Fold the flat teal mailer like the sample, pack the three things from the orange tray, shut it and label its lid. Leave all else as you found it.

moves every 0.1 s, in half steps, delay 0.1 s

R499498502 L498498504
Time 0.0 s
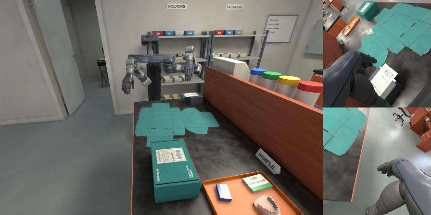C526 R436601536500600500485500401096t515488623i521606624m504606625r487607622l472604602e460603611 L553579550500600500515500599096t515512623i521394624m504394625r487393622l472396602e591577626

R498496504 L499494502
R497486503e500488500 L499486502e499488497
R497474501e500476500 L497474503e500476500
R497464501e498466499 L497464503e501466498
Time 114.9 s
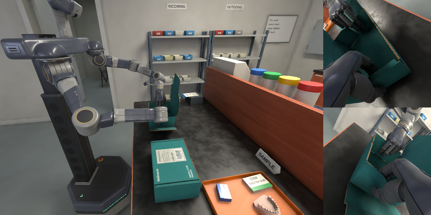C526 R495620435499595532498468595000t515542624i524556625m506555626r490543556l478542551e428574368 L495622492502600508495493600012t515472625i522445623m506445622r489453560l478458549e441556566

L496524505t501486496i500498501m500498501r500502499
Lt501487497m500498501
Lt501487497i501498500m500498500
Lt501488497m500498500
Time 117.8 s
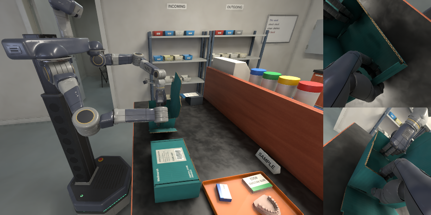C526 R495621435499595532497468595000t514542624i524554625m506556626r490543556l478542551e428574368 L494617490497590544494456590007t516463622i523441623m506441622r490460564l479461558e453540552

L498496504m500508498r500500497
L498496504t502477490i499509497m500509497l500500498
L498496506t502475489i499510497m499510496r500500497l500500498
L498498506i499511497m499511496l500500498
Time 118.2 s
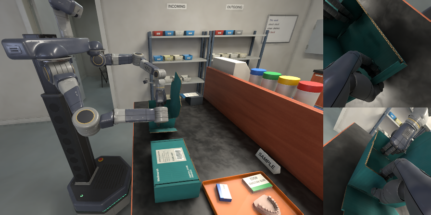C526 R495621435499595532497468595000t514542624i523554625m506556626r490543556l478542551e428574368 L495617491497590544495456590006t516463622i522442623m506442622r490459562l479461555e453540552

L498498506t502474489r500500497l500499498
L498498504r500499497l500499498
hold
hold
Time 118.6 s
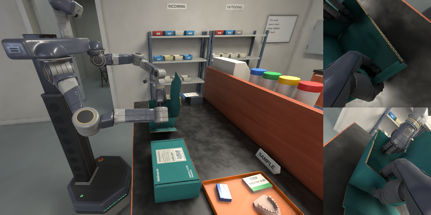C526 R495621435499595532497468595000t515542624i523555626m506555626r490543556l478542551e428574368 L494616492497590544495456590006t515463623i523443624m505443623r490458559l479460553e453540553

Lt502474488r500499498l500499499
hold
L498500504486500498500t501479491i499508497m501508497r500500498
L497502507464500498500t500483494i499506498m501506498e466538551
L496500509451498497500t500484494i499504498m501503498e450552564
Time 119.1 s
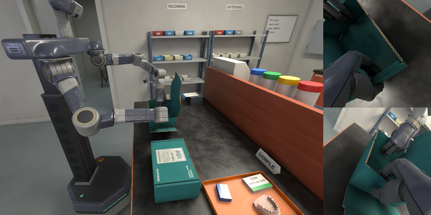C526 R495621434499595532498468595000t515542624i523555626m506555626r490543556l478542551e428574368 L494617492498592540495460592005t515464623i523443624m505443623r490456557l478459551e451542555

L499498508446498495500t500484494i499500500m500499500e443564559
L501504507458498496500i500497501m500496502r500501499
L502510505t501479493i501497501m500500501
Rt502511496i498490496 L502514501i501498501m500501500r500501499
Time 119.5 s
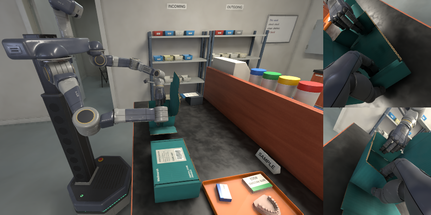C526 R495620435499595532497468595000t515543624i524556626m506555626r490543556l478542551e428574368 L494619492499600509495491599013t514472625i522445623m506445622r490454559l478459551e442553566

L500518500t501479494i501498501
L500518500i499502499m500500499
L499524502t502480494i499503499
L499526502
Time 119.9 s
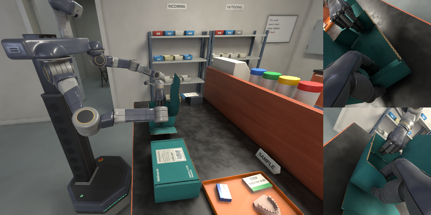C526 R495620435499595532498468595000t515542624i523556626m506555626r490543556l478542551e428574368 L494621492500600508495492600014t515472625i523442624m506445622r490454559l478459551e441555566

L498524504r500502499
hold
hold
hold
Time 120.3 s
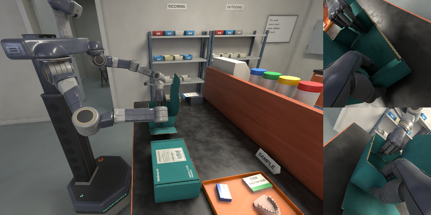C526 R495620435499595532498468595000t515543624i523557626m506555626r490543556l478542551e428574368 L494622492501600508495492600013t515473625i522445623m506444622r490455558l478458550e441556566

Lr500501499
hold
Lt501482495i500499500m500499501
L498520504t501484496i501498501m500498501
L498522504t501485496i501497501m500498501
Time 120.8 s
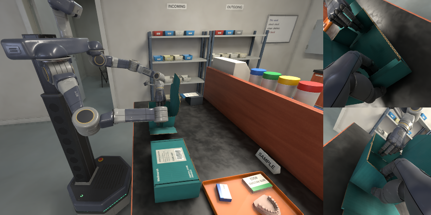C526 R495620435499595532498468595000t515543624i523557626m506555626r490543556l478542551e428574368 L494622492501600509495492600014t515473625i522445623m506444623r490455558l478458550e441556566

Lt500485497r500502499
Lt500486497i500498500m500499501
Lm500499501
Li500499500r500501499
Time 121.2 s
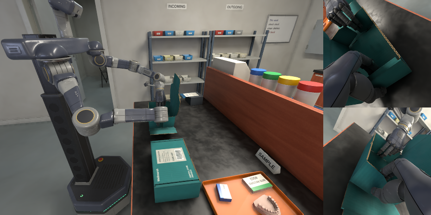C526 R495620435499595532498468595000t515542624i523557626m506555626r490543556l478542551e428574368 L495624491501600508495492600018t515474625i523442624m506442624r490455557l478458551e441556565

Lt501486497r500502499
hold
Lr500502500
Lm500499500
Lt501486497l500500501
hold
hold
hold
Rt501511496i498489496
hold
Lt500487497
hold
hold
hold
hold
hold
hold
hold
hold
hold
hold
hold
Rt500510496
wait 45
Rt500509497m500494497
hold
hold
hold
hold
hold
hold
hold
hold
hold
hold
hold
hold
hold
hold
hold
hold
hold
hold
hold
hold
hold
Rt500510497m499495498 L496504505501496503500
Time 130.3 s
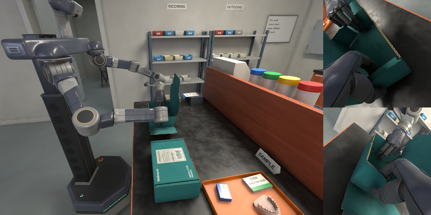C526 R495620435499595532498468595000t515542624i523556626m507555626r490543556l478542551e428574368 L495624491500600508495492600019t515475625i523441624m506441624r490456557l478458551e441557565

L494496504508494501500t500490498i500497501m500498500r500501501l501501502
L493490501510494502500t500495499i500494501m500495501r500503505l500501503
L494484500512496503500t500500499i501492501m500493501r500504508l500501505
L494482498513496501500m500494501r500504506l500501503e517468490
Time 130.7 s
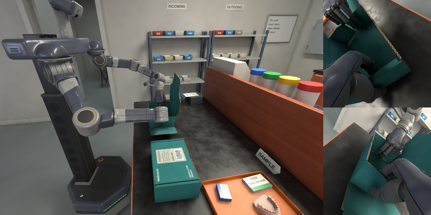C526 R495621435499595532498468595000t515542624i523556626m506555626r490543556l478542551e428574368 L494623492499599514493485599020t515473625i523438625m506439624r490456559l478459553e443553565

L493484497513496501500r500502505l500500502
L493484497514496502500r500501503l500500502
L494484498514496502500
L494484498514498502500i499501500
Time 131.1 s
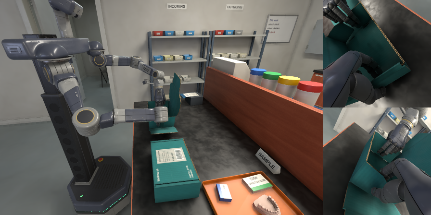C526 R495620435499595532497468595000t515542624i523556626m506555626r490543556l478542551e428574368 L493619492498597525490475596027t515474624i524432625m506432625r490460566l478460557e446547562

L494486500514498502500r500499499l501500501
L496490500
hold
Ll500501501
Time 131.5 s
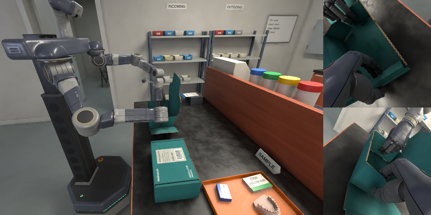C526 R495620435499595532498468595000t515542624i523556626m506555626r490543556l478542551e428574368 L492616492496594534489466593027t515474624i523432626m506432626r490460566l478460558e449542560

Li500502500
Lt500497501i500501500
L497500503t500496501
L496500505502500501500t501496499i500504499m500503499
L498500506t502484495i499511497m500509497r500500498l501500498
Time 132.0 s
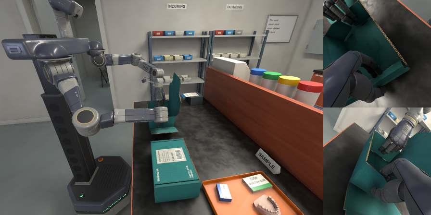C526 R495620435499595532498468595000t515542624i523556626m506555626r490543556l478542551e428574368 L492616492496594534489466593025t515472625i523432626m506432626r490459566l478461559e449542560

L498498506t503474489i498517495m499515494r500500497
L498498506t503472488i498516495m499515494l501499497
L497498503t502475489i498515495m499513495r500500497
L498500504t502476489r500500497l501500498
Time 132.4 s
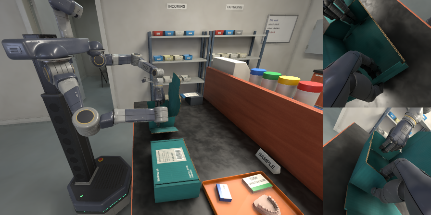C526 R495620435499595532498468595000t515542624i523555626m506555626r490543556l478542551e428574368 L492616493496594535489465593008t516464622i523441624m506441623r490459564l479460557e448542560

L498498506t502475489r500500497l500500498
Lt502475489i499512496m500510496l500500498
Lt502475489m500511496r500499497l500500498
L499500502t502475489i498515495m500512495l500499498
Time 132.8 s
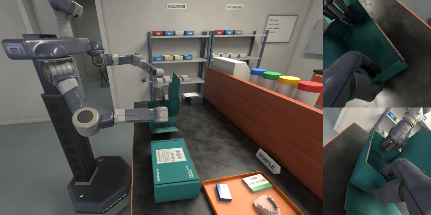C526 R495620435499595532497468595000t515542624i523555626m506555626r490543556l478542551e428574368 L492616494496594535489465593006t516462622i523441624m506441623r490459561l479460554e448542561

Lm500513495r500499497l500499498
hold
Li497515494r500499498l500499498
L497500503498500499500
L496498505487500499500t500478491i498512495m498510495r500499498
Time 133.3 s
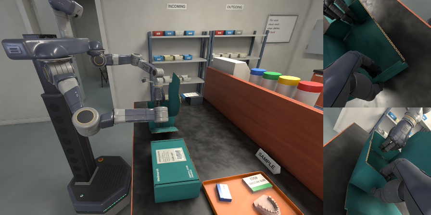C526 R495620435499595532497468595000t515542624i523556626m506555626r490543556l478542551e428574368 L492616494496594534489466593005t516462622i523442625m507442624r490457557l478459552e448542561

L493498506477498497500t500480492m498509496e471522533
L491498505472498495500t500483493i498511496e462528540
L491496505469498496500t500484494e459538537
L491498505469498496500t500485494i498511496m500508496e456546534
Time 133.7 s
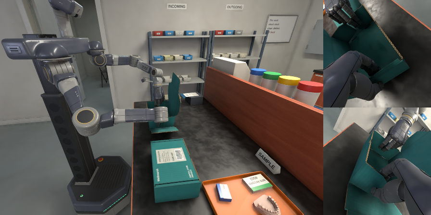C526 R495620435499595532497468595000t515542624i523555626m506555626r490543556l478542551e428574368 L491616494498598519487480597004t515461622i523441625m506441624r490456556l478458551e442546568

L493498506469496496500t500486494i499510496e456548527
L493496506469496496500t500483494i499511496m500508497
L493496506467496495500
L493496506467496495500
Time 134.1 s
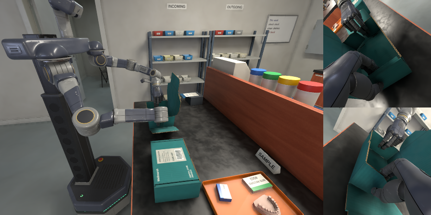C526 R495620435499595532497468595000t514542624i523556626m506556626r490543556l478542551e428574368 L490616494501600497485503599004t515462623i523443625m506443624r490456556l478458551e432557574

L493498506469496496500i498508497
L496504505481498499500m500506497
L499512502
L500514500
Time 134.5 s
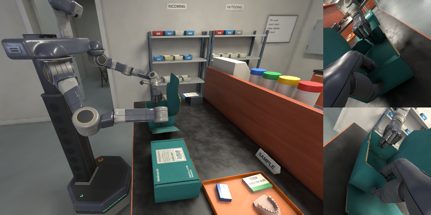C526 R495620435499595532497468595000t514542624i523556626m507556626r490543556l478542551e428574368 L488617494504597478484523596005t514463624i523443625m506443625r490456556l478458551e423567576

Rt502510497m500493497 L500520500e500508496
L499528502499498502500e500510496
L499534502t503482493m499507496e499514493
Le501514492
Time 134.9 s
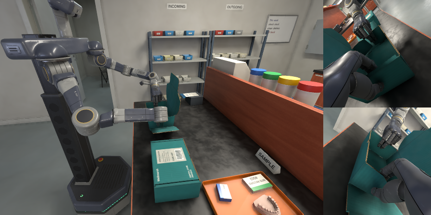C526 R495620435499595532498468595000t514542624i523556626m507556626r490543556l478542551e428574368 L489617494506597477484524596004t515463624i523444625m506444625r490455556l478458551e422568576

hold
hold
hold
L499536502t502485494i499507497m500505497
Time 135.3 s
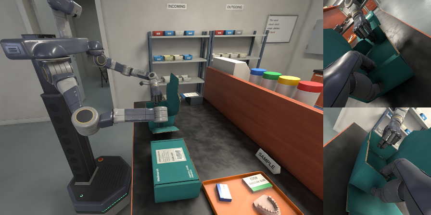C526 R495620435499595532498468595000t515542625i523556626m507555626r490543556l478542551e429574368 L489617494507597477485524596004t515463623i523444625m505444624r490455556l478458551e422568576

L500540500t501487496i500506498m500504498
L499544502t501489496i500505498
L499546502t501489497i499504499m500503499
L499548502t501490497
